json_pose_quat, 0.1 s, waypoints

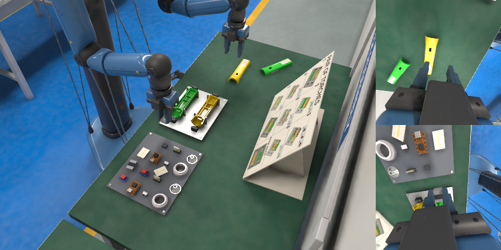R 426 -211 87, 0 -1 -100, -99 -11 0, 23. L 455 223 101, 0 0 -100, -100 -9 0, 46. Base. Camera 943 -802 940, -38 54 -75, 83 56 -2
{"right": {"position": [0.426, -0.211, 0.087], "rotation": [0.002, 0.745, -0.667, 0.002], "gripper": 0.023}, "left": {"position": [0.455, 0.223, 0.101], "rotation": [0.001, 0.738, -0.675, -0.001], "gripper": 0.046}, "base": [0.000, 0.000, 0.000]}

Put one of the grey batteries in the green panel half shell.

{"right": {"position": [0.420, -0.162, 0.084], "rotation": [0.000, 0.746, -0.665, 0.000], "gripper": 0.015}, "left": {"position": [0.455, 0.224, 0.101], "rotation": [0.002, 0.738, -0.675, 0.000]}, "base": [0.001, 0.000, 0.000]}
